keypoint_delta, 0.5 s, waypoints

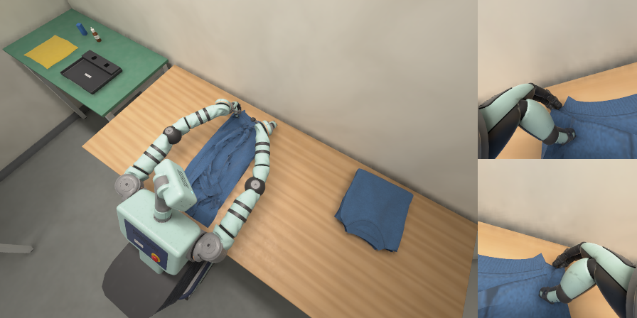R 174 1033 686, -17 94 30, 86 -1 52, 42, tips 13 12 104, 18 65 105, 4 68 105. L 9 1033 795, 34 94 -4, -15 1 -99, 41, tips 14 -12 104, 18 -65 105, 4 -67 105. Base. Camera 1048, 1 90 43, 100 -1 0

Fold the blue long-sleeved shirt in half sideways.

R495502497512499508485500492t499507500i500490500m500491500 L499502493502500515498500487t499494500i500510500m500508500 B500500500
